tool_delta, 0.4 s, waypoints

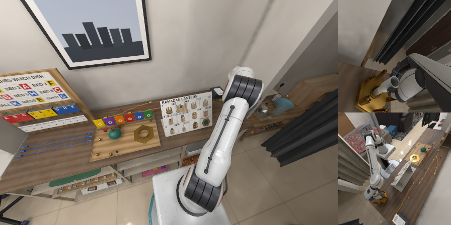R 578 619 645, 6 100 -4, 99 -6 -13, 34, tips 21 36 177, 34 92 178, 9 92 178, -15 61 79, -31 59 72. Base. Head -15 48. Camera 1597, 0 74 67, 100 0 0

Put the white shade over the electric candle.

R503495538502499500486t500513497i499494499m500494498r500500500l501500500 E500500
